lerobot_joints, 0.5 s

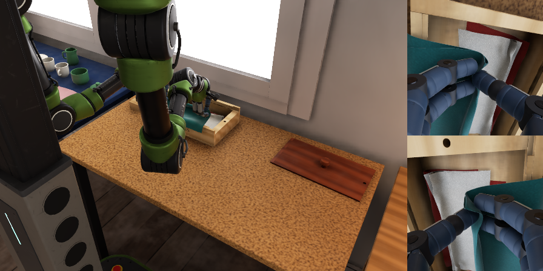R joints -27 7 94 -30 -51 -145, 597 -25 110, 30 0 -95, -95 0 -30, 0, tips 0 -5 143, 12 8 145, -12 8 145. L joints -8 0 102 -15 -46 -161, 596 178 110, 31 0 -95, 95 11 30, 0, tips 0 6 142, 12 -6 145, -12 -6 145. Torso joints 677. Base. Camera -377 -662 863, 67 44 -60, 55 -83 0
{"right_j1.pos": -27.4, "right_j2.pos": 7.2, "right_j3.pos": 94.2, "right_j4.pos": -30.1, "right_j5.pos": -50.8, "right_j6.pos": -144.6, "right_grip.pos": 0, "right_thumb_x.pos": 0.0, "right_thumb_y.pos": -4.7, "right_thumb_z.pos": 143.2, "right_index_x.pos": 11.5, "right_index_y.pos": 7.7, "right_index_z.pos": 145.2, "right_middle_x.pos": -11.5, "right_middle_y.pos": 7.6, "right_middle_z.pos": 145.5, "left_j1.pos": -7.6, "left_j2.pos": 0.4, "left_j3.pos": 102.3, "left_j4.pos": -14.5, "left_j5.pos": -46.3, "left_j6.pos": -160.9, "left_grip.pos": 0, "left_thumb_x.pos": 0.0, "left_thumb_y.pos": 5.9, "left_thumb_z.pos": 142.4, "left_index_x.pos": 11.5, "left_index_y.pos": -6.5, "left_index_z.pos": 144.8, "left_middle_x.pos": -11.5, "left_middle_y.pos": -6.3, "left_middle_z.pos": 144.8, "t1.pos": 677.0, "forward.pos": 0.0, "left.pos": 0.0, "turn_left.pos": 0.0}

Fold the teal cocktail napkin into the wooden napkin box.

{"right_j1.pos": -25.2, "right_j2.pos": 13.1, "right_j3.pos": 74.8, "right_j4.pos": -44.3, "right_j5.pos": -33.6, "right_j6.pos": -129.8, "right_grip.pos": 0, "right_thumb_x.pos": 0.0, "right_thumb_y.pos": -0.4, "right_thumb_z.pos": 141.4, "right_index_x.pos": 11.5, "right_index_y.pos": 3.9, "right_index_z.pos": 144.1, "right_middle_x.pos": -11.5, "right_middle_y.pos": 3.0, "right_middle_z.pos": 143.8, "left_j1.pos": -6.8, "left_j2.pos": 6.4, "left_j3.pos": 83.6, "left_j4.pos": -22.6, "left_j5.pos": -27.6, "left_j6.pos": -152.0, "left_grip.pos": 0, "left_thumb_x.pos": 0.0, "left_thumb_y.pos": 3.3, "left_thumb_z.pos": 141.2, "left_index_x.pos": 11.5, "left_index_y.pos": -4.1, "left_index_z.pos": 143.8, "left_middle_x.pos": -11.5, "left_middle_y.pos": -3.6, "left_middle_z.pos": 143.7, "t1.pos": 677.0, "forward.pos": 0.1, "left.pos": 0.0, "turn_left.pos": 0.0}
